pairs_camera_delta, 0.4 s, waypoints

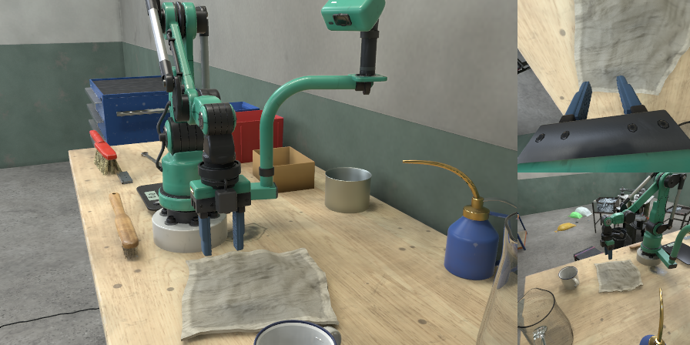R -51 101 691, 1 95 31, 94 -12 33, 36. Camera 410, -1 -95 -30

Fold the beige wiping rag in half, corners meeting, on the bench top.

position x=-51 y=+26 z=-54 rotation rx=-0.3 ry=+14.9 rz=+5.2
